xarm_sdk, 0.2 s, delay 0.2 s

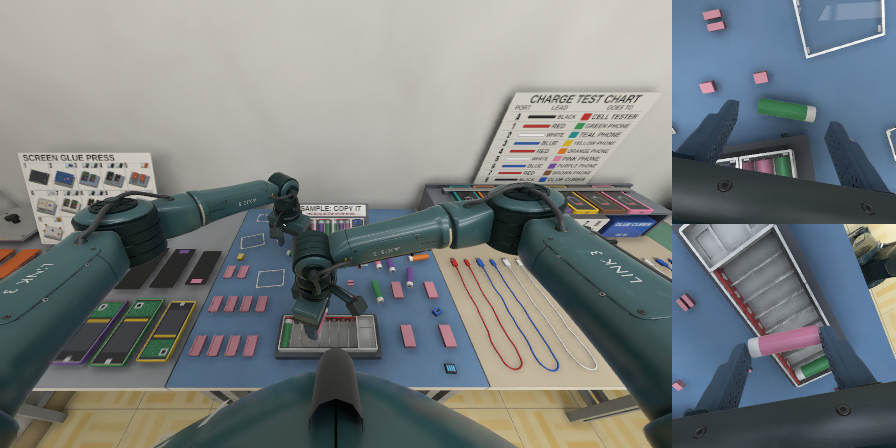R 345 36 90, 1 0 -100, -95 32 -1, 65. L 581 127 63, 0 -1 -100, 40 92 -1, 80. Base. Head 0 41. Camera 114 0 564, 75 0 -66, 0 -100 0
right.set_servo_cartesian([345.0, 36.4, 90.1, -179.6, 0.3, -108.4])
right.set_gripper_position(499)
left.set_servo_cartesian([581.1, 127.0, 63.2, -179.6, 0.1, 156.3])
left.set_gripper_position(622)
base.move(0.0, 0.0, 0.0)
head.move(0.0, 41.3)

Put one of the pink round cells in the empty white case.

right.set_servo_cartesian([339.1, 70.2, 64.5, -179.7, 0.5, -90.4])
right.set_gripper_position(483)
left.set_servo_cartesian([590.1, 127.3, 49.4, -180.2, 0.6, 158.5])
base.move(-0.2, -0.1, 0.0)
head.move(-0.1, 41.2)
